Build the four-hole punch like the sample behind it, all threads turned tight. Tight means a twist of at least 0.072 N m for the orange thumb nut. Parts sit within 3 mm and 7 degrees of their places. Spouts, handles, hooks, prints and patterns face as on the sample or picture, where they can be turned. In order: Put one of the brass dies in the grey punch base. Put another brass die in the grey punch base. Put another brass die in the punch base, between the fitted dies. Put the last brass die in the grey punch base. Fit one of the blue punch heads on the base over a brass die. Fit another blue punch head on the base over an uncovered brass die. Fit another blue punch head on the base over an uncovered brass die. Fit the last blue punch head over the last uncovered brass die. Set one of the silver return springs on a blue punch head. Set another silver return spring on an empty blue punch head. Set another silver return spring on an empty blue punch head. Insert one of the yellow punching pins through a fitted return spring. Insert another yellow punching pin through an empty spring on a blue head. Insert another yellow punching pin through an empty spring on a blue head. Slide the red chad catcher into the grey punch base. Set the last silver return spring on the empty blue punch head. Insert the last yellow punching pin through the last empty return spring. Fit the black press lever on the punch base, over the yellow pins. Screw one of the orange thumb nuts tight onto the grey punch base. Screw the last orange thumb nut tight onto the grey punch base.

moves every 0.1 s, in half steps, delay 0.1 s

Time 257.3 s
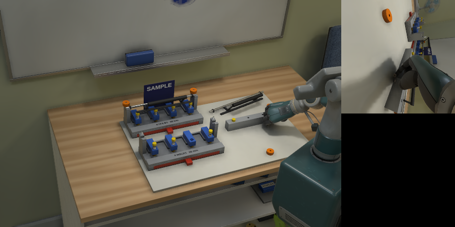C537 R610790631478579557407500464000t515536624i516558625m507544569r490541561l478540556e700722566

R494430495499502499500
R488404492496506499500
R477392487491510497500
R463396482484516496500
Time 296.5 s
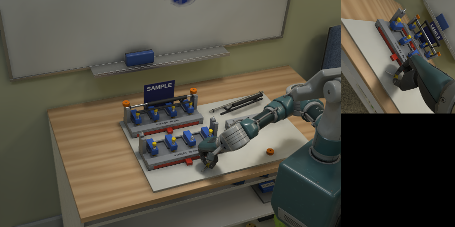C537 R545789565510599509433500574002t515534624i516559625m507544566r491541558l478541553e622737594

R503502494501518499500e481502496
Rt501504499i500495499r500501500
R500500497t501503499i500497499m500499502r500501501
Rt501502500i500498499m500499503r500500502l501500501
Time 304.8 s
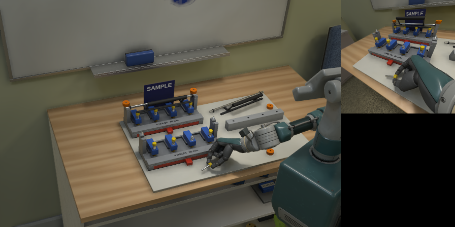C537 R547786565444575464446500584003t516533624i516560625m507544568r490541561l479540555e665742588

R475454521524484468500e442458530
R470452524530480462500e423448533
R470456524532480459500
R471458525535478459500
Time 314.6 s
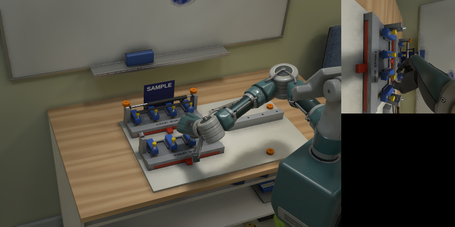C537 R529770587527573563410495544015t515526624i515568625m506544574r490540566l479539559e605715592

hold
hold
R501500499500500500500
hold
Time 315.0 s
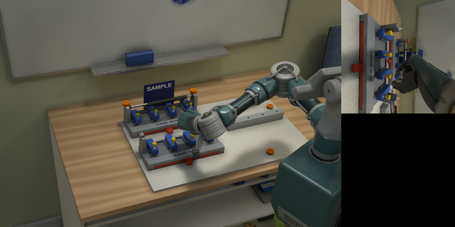C537 R529767587527573563410495544015t515526624i515568625m507544574r490540566l479539560e605714592

Rt500499501i500502501m500500501
Rt500491502i500511502m499501510
Rt500478502i501523502m498513534
Rt500468499i504530499m498541547
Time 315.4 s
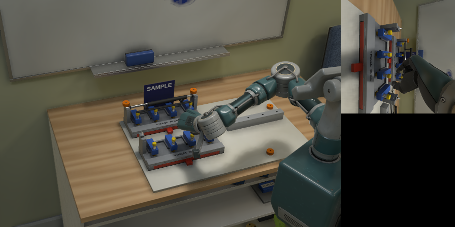C537 R530767587527573562410495544019t515524625i515572626m506544577r490540566l479539560e605714592

Rt500471497i507525497m499553539
Ri507515497m502548517
Rm502527502
Rm502512499
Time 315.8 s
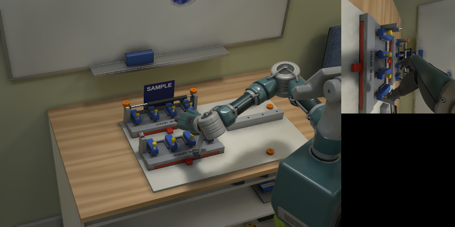C537 R530767587527573562410495544093t515490624i522604625m505594626r490540566l479539560e605714592

hold
Rm500502500
hold
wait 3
R501482501499502501500t500506501i500498500m500498500
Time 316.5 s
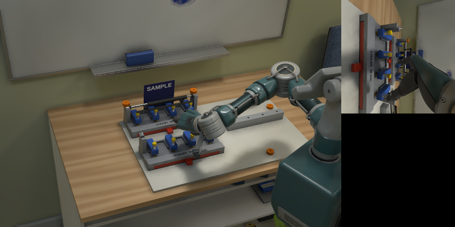C537 R530767587527573563410495544096t515488623i523604625m506606625r490540566l479539560e605714592

R510468510496504502500t500512502i500493501m500493500
R530462533489510506500t500515501i500489500m500488500e550478514
R550466558482518511500t500513500m500488500
R567480575475524515500t500510500m500488500
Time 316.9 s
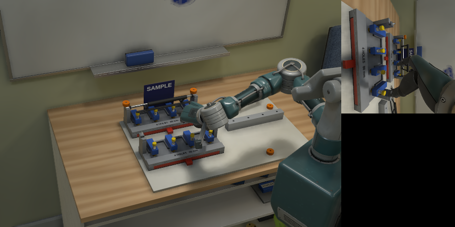C537 R534762592528577557413495549079t515501625i523593627m506597625r490540566l479539560e610711593

R572498584474526517500t500511500i501495499m500488500
R575508586474528519500t500513500i501489500m500488500e611514510
R575510586475528521500t500512500i500488500m500488500e605512502
R577510585475526521500t500510500i500488500m500488500e603514495
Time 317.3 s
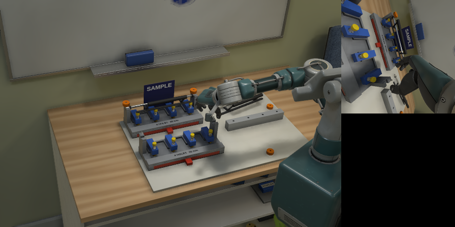C537 R547762607527589538423496564057t515513625i524587625m506584625r490540566l479539560e633713597

R578512583477526522500t500508500i500488500m500488500e597518489
R578512586478526523500t500502500i500489500m500495500e594516484
R578512586481526523500t500503500i500495500m500495500
R580514585483526525500m500498500
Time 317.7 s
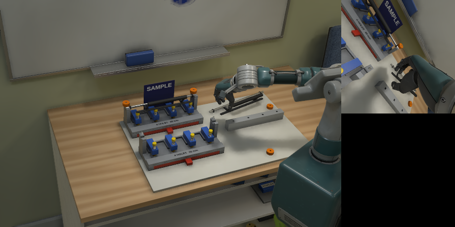C537 R565765627515598514440498580032t515523625i524570625m506571625r490540566l479539560e654715595

R578512583481528526500t501507499i500498500m500496499r500500499l500500499
R579512582483528528500t500502500i500498500m500499500r500501500l500499500
R578512581485526527500t500499500e554504477
R574518576488524527500
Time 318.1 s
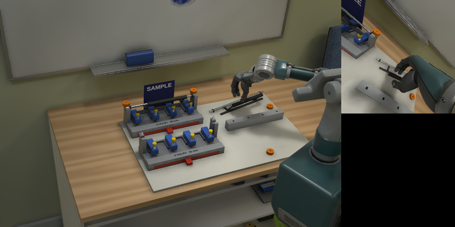C537 R581768645497600499457499591025t515528624i524568625m506567625r490540566l479539559e668719590

R565520568491522524500
R546524545494514516500
R522520520497506509500
R507512504500502503500
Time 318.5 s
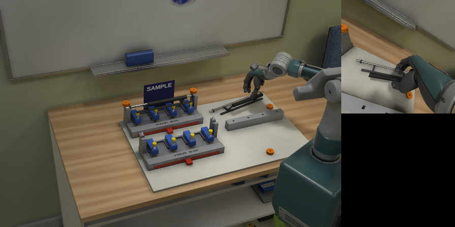C537 R593773658481598494469500595028t515525625i524568625m506568625r490541566l479539560e675720587

R501506499
hold
hold
hold
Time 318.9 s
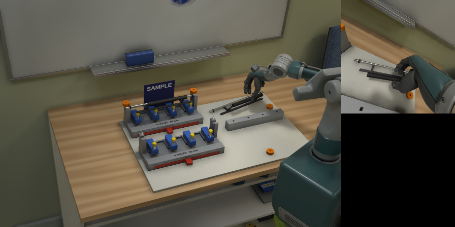C537 R593774658481598494470500595028t515525625i524568625m506568625r490541566l479539560e676720587

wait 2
R500508497
R500520497
R500526497500502500500
R500526497
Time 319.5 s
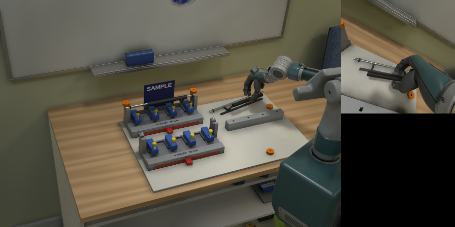C537 R593777658481598494470500595028t515525625i524568625m506568625r490541566l479539560e675721587

R500524497
R500524497
R500522497
R500518497
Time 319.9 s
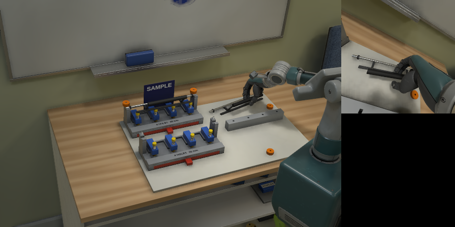C537 R593783658481598494471500596028t515525625i524568625m506568625r490541566l479539560e675722587

R501510499
hold
Rr500499500
hold
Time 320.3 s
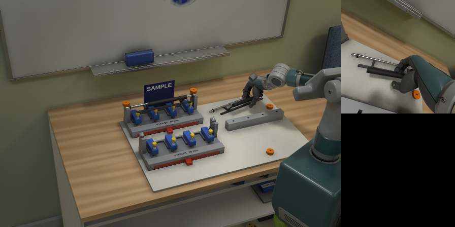C537 R593785658481598494471500596028t515525625i524568625m506568625r490541566l479539560e675723587

hold
Rl500501500
Rt500506500i500495500m500495500
hold
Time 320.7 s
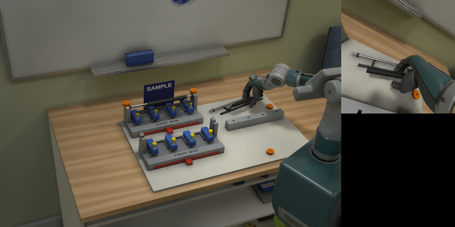C537 R593785658481598494471500596028t515525625i524568625m506568625r490540566l479539560e675723587

Ri500495500m500495500
Rt500505500i500494500m500494500
Rt500505500i500495500m500495500
Rt500505500i500494500m500494500
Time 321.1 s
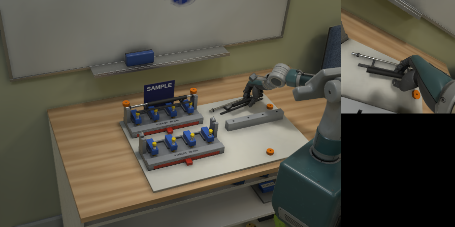C537 R593785658481598494471500596013t515532625i524561626m506560626r490540566l478539560e675723587

Rt500505500i500494500m500494500
Rt500505500i500494500m500494500
Rt500505500i500494500m500494500
Rt500505500
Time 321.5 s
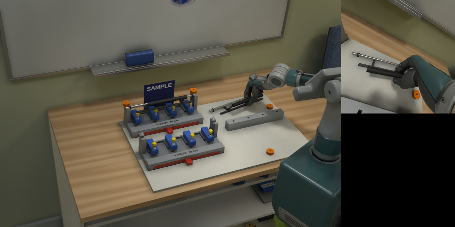C537 R593785658481598494471500596001t515538625i524554626m506553626r490540566l478539560e675723587

Rt500504498i499498498m500499498
Rt501510496i498494497m500497497r500501498l501500498
Rt502516493i497492496m499495496r500500497
Rt502516493m499494497r500500497l501500497
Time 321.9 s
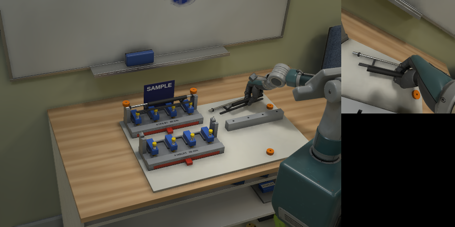C537 R593785658481598494471500596000t515541624i523551625m506550624r490540565l479539559e675723587

Rt502515494r500500497
R494492503t502514495r500500497l501500498
R489482515r500500497l500500498
R481472526r500500497l500500498
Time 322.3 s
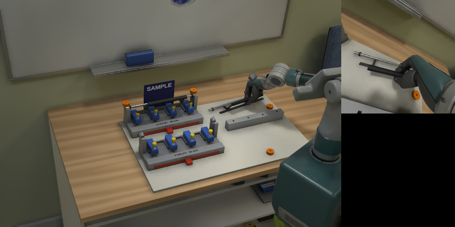C537 R592784659481598494471500596000t515542623i523551625m505549623r490540561l479540556e674723587

R473470538t501513495l500500498
R473460535r500501497l500501498e462490517
R479448519l500501498
R480436489t502514495l500501498
